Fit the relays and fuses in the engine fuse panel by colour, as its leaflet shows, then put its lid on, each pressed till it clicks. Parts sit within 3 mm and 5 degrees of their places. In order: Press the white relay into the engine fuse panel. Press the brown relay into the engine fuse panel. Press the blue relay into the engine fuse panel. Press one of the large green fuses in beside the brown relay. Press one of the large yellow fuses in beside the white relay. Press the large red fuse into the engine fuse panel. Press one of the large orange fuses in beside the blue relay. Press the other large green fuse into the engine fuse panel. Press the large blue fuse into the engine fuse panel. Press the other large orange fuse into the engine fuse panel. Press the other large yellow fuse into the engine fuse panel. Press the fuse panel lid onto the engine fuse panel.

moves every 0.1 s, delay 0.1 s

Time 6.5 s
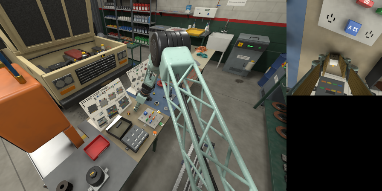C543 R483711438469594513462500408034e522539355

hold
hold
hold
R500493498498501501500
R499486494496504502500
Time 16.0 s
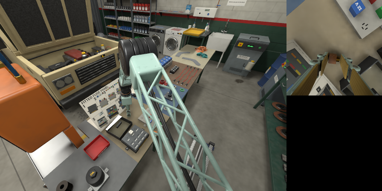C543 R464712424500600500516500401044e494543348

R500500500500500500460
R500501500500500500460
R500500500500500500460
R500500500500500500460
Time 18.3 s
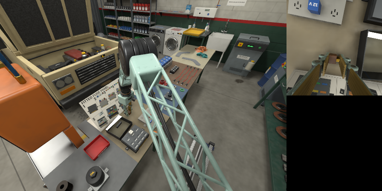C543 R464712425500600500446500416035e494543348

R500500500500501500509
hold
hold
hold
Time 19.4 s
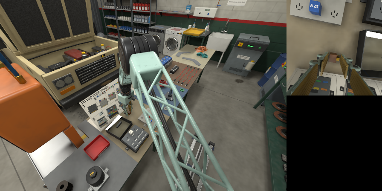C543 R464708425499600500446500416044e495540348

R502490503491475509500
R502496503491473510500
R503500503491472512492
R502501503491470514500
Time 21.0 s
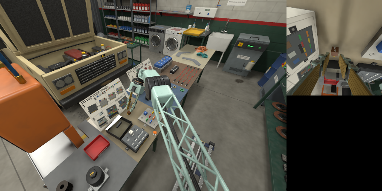C543 R467702430466578447584499445036e517593367

hold
hold
hold
hold
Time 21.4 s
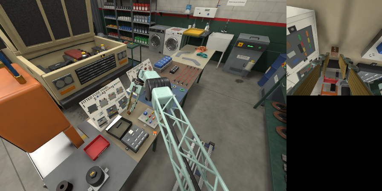C543 R467703429465577446584500445036e518595367

R500505501
R500511502500501500500
R500516501
R500516500
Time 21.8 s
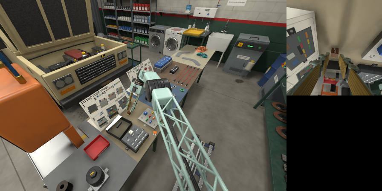C543 R467705430465577446584500445036e518598367

R500513500
R500508500
R500504500
hold
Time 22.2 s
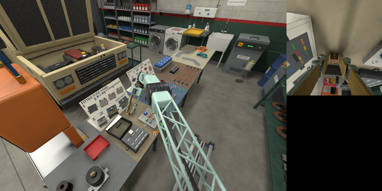C543 R467711430464576446583500445036e518603367

hold
R500499500500500500464
hold
hold
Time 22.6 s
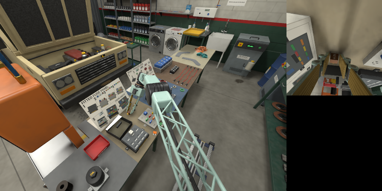C543 R467711430464576446583500445035e518603367

hold
hold
hold
R500494499499502498500
R501487496497506496500
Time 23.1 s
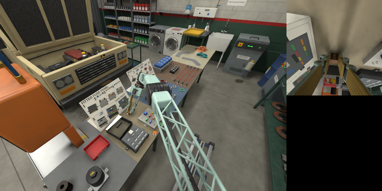C543 R467711430464576446583500445027e518603367

R504483491494512492500
R506483486490520487500
R507482482485527481500
R509480478482531477500
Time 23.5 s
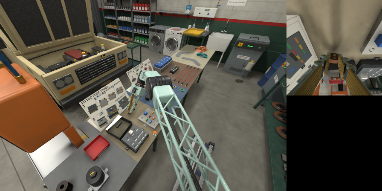C543 R468705426463576446571485431027e520590367

R509481476481532476500
R509482476480532476500
R509484477480532476500
R509486477479532476500
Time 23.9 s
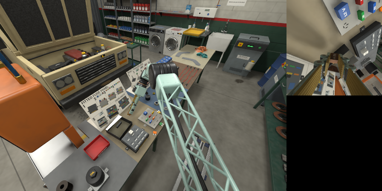C543 R472697416461574445520448417027e522571365

R509489476479532476500
R510492476479531475500
R510493477478531475500
R509495476478531475500
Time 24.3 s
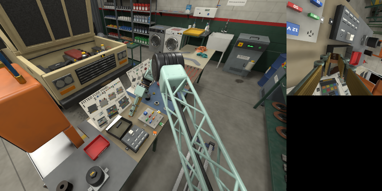C543 R476692406459571443461430441027e525559363

R509497476478530475500
R509499476478530475500
R509501477478530475500
R509503477478530474500
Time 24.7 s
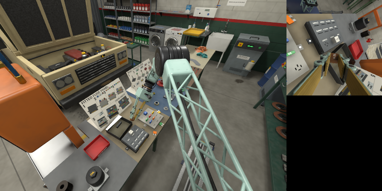C543 R480691396457568441419442492027e528552361

R509506478479528475500
R508506480481524478500
R507505483484520482500
R505505487488515486500
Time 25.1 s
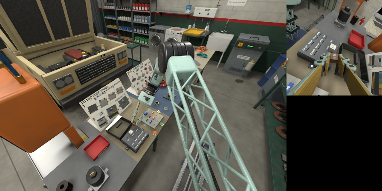C543 R484693386455566439412479542027e531549360

R503506491491510490500
R501507495495506494500
R500506498
R500503499
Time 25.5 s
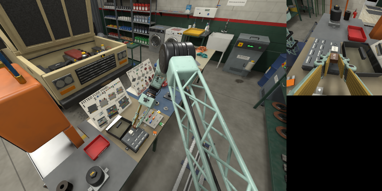C543 R485696382455564438419499558027e532550360

R500501500500500499500
hold
R500500500500500500500
hold
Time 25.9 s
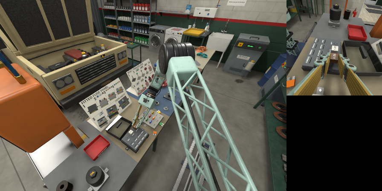C543 R485696382455565438419500559027e532550361

hold
R501501500
R501502500
R501503500
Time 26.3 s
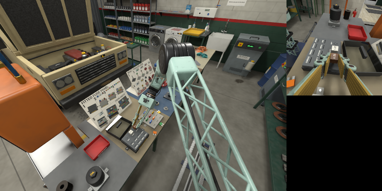C543 R485697382455564438419500559027e532550361

R500503500
R500503500
R500503500
hold
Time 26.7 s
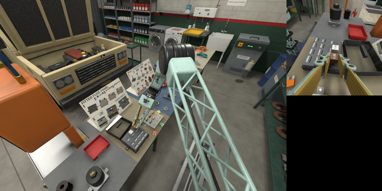C543 R485698382455564438419500559027e532551361

R500501500
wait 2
R500504500
R499508499
R499510499
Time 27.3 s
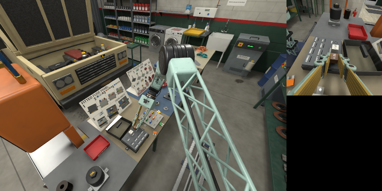C543 R485699382455564438419500559027e532552361

R499510498
R499509498
hold
R499504499
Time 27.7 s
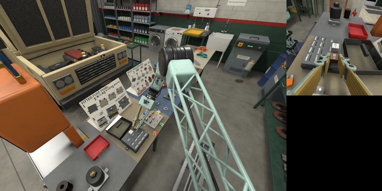C543 R485700382455564438419500559027e532554362

R500501500
R500500500
R500499500500500500500
hold
hold
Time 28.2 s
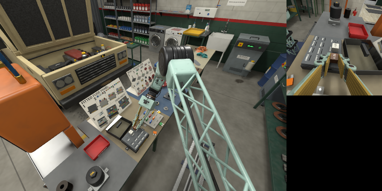C543 R485700382455564438419500559027e532553362

R500499500500500500510
R500499500500500500508
hold
hold
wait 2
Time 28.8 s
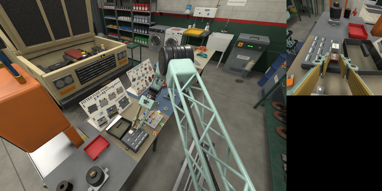C543 R485700382455564438419500559035e532553362

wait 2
R500492500
R501484502501500500500
R505480510505500496500
R510482520510500492500
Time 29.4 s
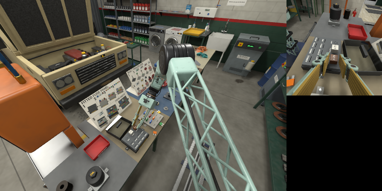C543 R486697382455565438419499559035e532550361

R516489534518500486500
R522498544524500482500
R524504548526499480500
R524508548526499480500
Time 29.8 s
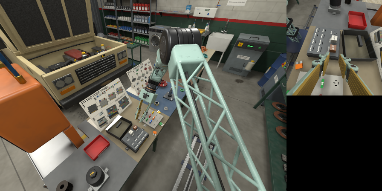C543 R492692396467583456420500559035e530535354

R520509543524500482500
R516508536522500484500
R513508529518499486500
R510506522514499489500
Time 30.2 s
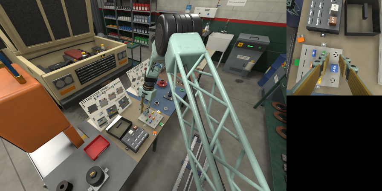C543 R501696413488598484419500559035e525526349

R507505515510500492500
R504503509507500494500
hold
hold
